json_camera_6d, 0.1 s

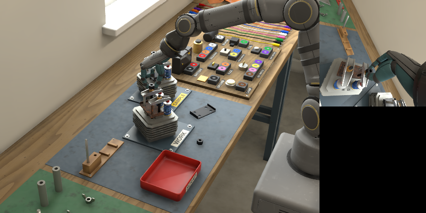R -24 -65 1418, 0 82 57, -100 -1 1, 4, tips 13 28 104, 14 52 106, 5 37 54. Base. Camera 887, 2 -83 -55
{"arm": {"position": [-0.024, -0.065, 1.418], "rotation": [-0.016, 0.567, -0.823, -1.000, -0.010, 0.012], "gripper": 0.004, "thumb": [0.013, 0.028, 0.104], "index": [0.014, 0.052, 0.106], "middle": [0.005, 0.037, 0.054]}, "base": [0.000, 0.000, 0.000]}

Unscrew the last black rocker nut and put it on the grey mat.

{"arm": {"position": [-0.024, -0.066, 1.418], "rotation": [0.494, 0.490, -0.718, -0.869, 0.262, -0.419], "gripper": 0.000, "thumb": [0.014, 0.042, 0.099], "index": [0.016, 0.035, 0.099], "middle": [0.005, 0.037, 0.054]}, "base": [0.000, 0.000, -0.001]}
